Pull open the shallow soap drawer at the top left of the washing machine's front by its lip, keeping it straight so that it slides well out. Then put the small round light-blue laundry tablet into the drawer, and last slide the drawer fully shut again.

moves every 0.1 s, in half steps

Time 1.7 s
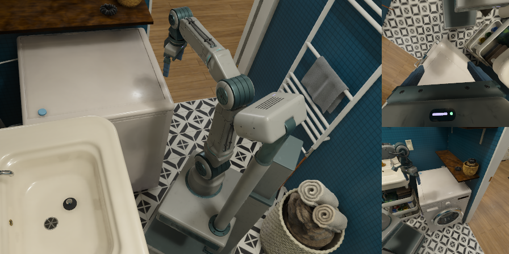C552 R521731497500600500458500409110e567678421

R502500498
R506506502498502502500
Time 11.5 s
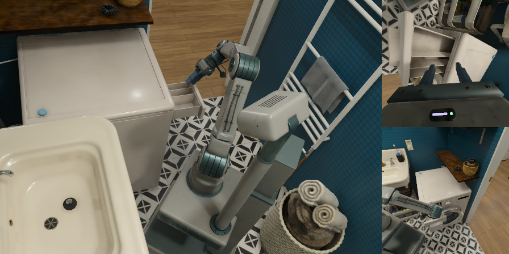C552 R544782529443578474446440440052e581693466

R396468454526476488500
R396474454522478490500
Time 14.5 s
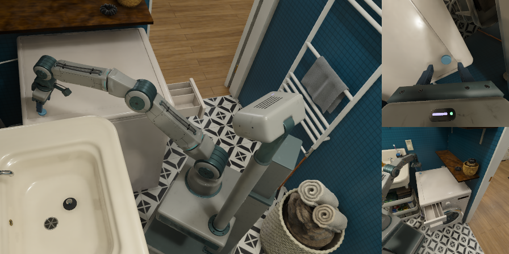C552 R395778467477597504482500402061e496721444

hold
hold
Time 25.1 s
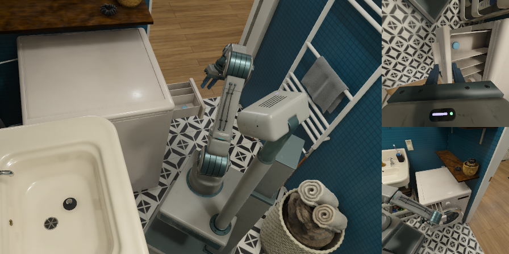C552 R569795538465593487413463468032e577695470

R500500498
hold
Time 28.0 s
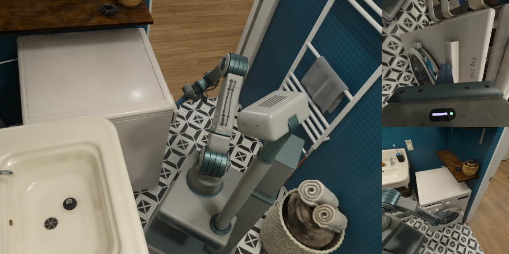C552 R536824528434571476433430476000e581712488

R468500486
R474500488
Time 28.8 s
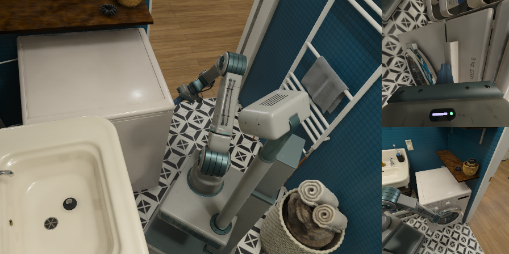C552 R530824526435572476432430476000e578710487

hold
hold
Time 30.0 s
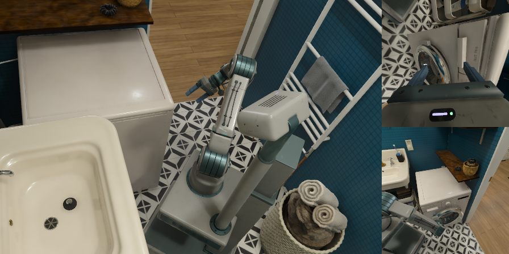C552 R556815535433571476434429476090e588711485

R514492504
hold
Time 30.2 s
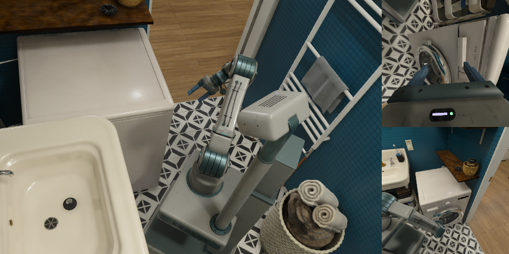C552 R557814536434571476434429476090e588711485

hold
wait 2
R496500498
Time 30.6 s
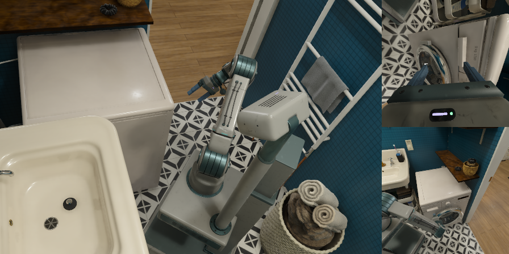C552 R557814536434571476434429476090e588711485

hold
R496500498
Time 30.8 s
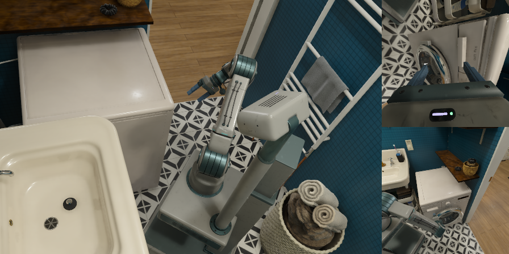C552 R557814536434571476434429476090e588711485

hold
hold
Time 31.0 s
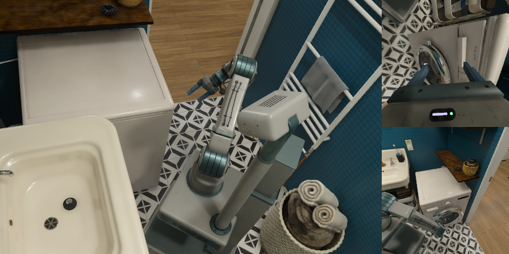C552 R557814536434571476434429476090e588711485

hold
hold
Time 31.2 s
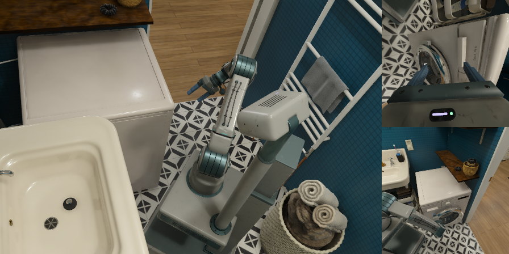C552 R556814536434571476434429476090e588711485

hold
hold
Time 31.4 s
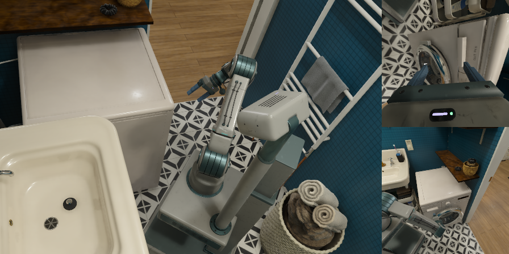C552 R556814536434571476434429476090e588711485

hold
hold
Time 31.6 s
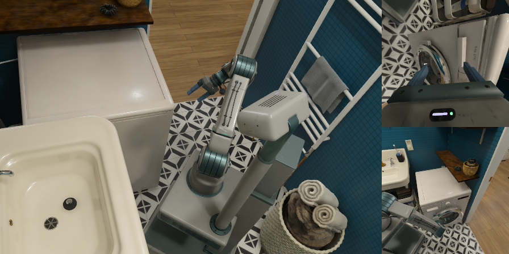C552 R556814536434571476434429476090e588711485

done
